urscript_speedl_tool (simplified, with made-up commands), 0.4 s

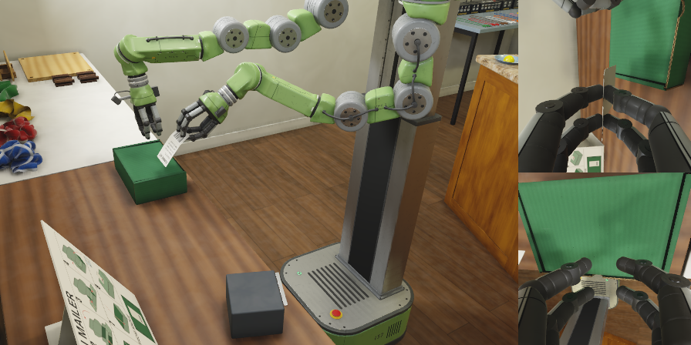R -320 646 1363, 18 98 -11, -46 18 87, 26, tips 19 -21 147, 18 21 147, -18 21 146, -18 -20 146. L -199 594 1253, -75 58 -32, 51 81 28, 0, tips 18 4 146, 18 -7 147, -18 -7 146, -18 4 146. Base. Camera 800, 2 50 87, 100 -3 0

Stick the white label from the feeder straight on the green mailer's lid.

right: speedl(in_tool([0.000, 0.000, 0.000, 0.00, 0.00, 0.00]), a=5)
right: rq_move(204)
right: set_thumb([0.000, 0.000, 0.000])
right: set_index([0.000, 0.000, 0.000])
right: set_middle([0.000, 0.000, 0.000])
right: set_ring([0.000, 0.000, 0.000])
left: speedl(in_tool([0.005, -0.001, -0.001, 0.00, 0.00, 0.00]), a=5)
left: rq_move(255)
left: set_thumb([0.000, 0.000, 0.000])
left: set_index([0.000, 0.000, 0.000])
left: set_middle([0.000, 0.000, 0.000])
left: set_ring([0.000, 0.000, 0.000])
set_base([0.000, 0.000, 0.000])
